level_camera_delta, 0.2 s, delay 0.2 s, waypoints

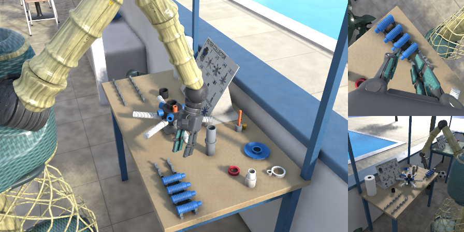R 21 820 963, -22 93 -29, -80 0 61, 37. Base. Camera 1775, -1 57 82, 100 2 0

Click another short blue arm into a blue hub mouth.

R461528477494553508500 B500500500
